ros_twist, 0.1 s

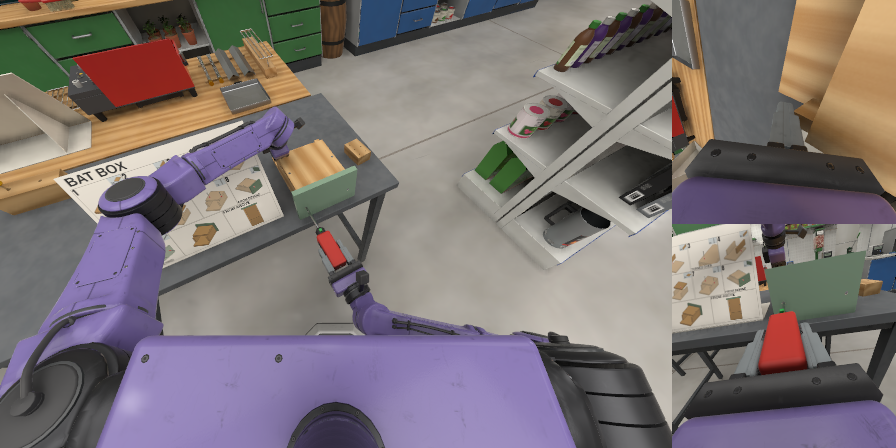R 368 13 51, 88 48 -2, 48 -88 3, 46. L 714 209 91, 48 28 -83, -72 -42 -56, 0. Base. Head 0 60. Camera 114 -2 638, 50 0 -87, 0 -100 0

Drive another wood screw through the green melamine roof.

right_twist: {linear: {x: -0.030, y: -0.020, z: 0.000}, angular: {x: 0.00, y: 0.00, z: 0.00}}
right_gripper: {position: 0.036}
left_twist: {linear: {x: 0.030, y: 0.020, z: 0.010}, angular: {x: 0.00, y: 0.00, z: 0.00}}
left_gripper: {position: 0.000}
cmd_vel: {linear: {x: 0.000, y: 0.000}, angular: {z: 0.00}}
head: {pan: 0.00, tilt: 0.00}
